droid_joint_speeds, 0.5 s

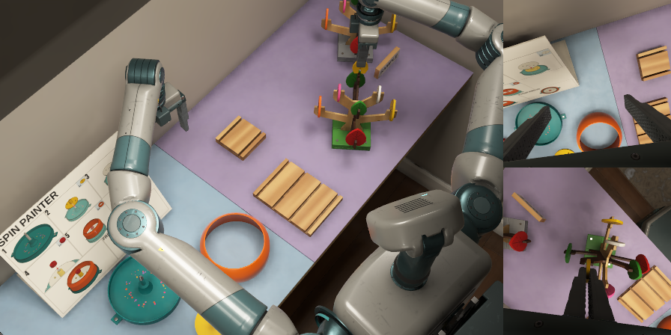R joints 106 64 -92 93 98 -102 -15, 601 -471 281, -1 1 -100, -70 72 1, 5. L joints 100 15 -82 62 -87 104 -132, 749 102 306, 0 0 -100, 0 -100 0, 128. Torso joints 676. Camera -81 495 1636, 40 -33 -86, -67 -75 -3

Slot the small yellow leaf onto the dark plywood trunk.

[-0.01, 0.00, 0.00, 0.00, -0.01, 0.01, 0.00, 1.00, 0.00, 0.00, 0.00, 0.00, 0.00, 0.00, 0.00, 0.00, 0.000]
